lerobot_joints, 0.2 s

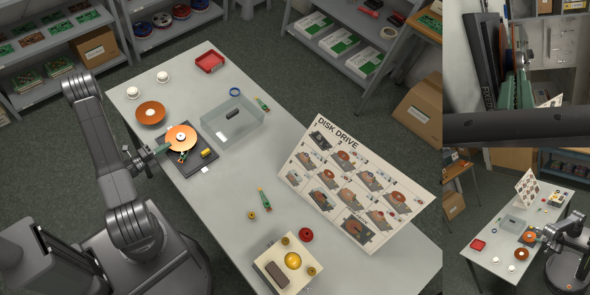R joints -76 75 129 -102 95 114, 334 263 38, 100 -1 0, 0 0 100, 1. Torso joints 492. Base. Camera 81 -389 1100, 33 41 -85, 79 -62 1
{"j1.pos": -76.3, "j2.pos": 74.8, "j3.pos": 129.2, "j4.pos": -102.0, "j5.pos": 95.4, "j6.pos": 113.6, "grip.pos": 1, "t1.pos": 492.0, "forward.pos": 0.0, "left.pos": 0.0, "turn_left.pos": 0.0}

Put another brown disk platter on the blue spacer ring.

{"j1.pos": -76.4, "j2.pos": 74.9, "j3.pos": 129.2, "j4.pos": -101.9, "j5.pos": 95.4, "j6.pos": 113.5, "grip.pos": 15, "t1.pos": 492.0, "forward.pos": -0.1, "left.pos": 0.1, "turn_left.pos": 0.0}
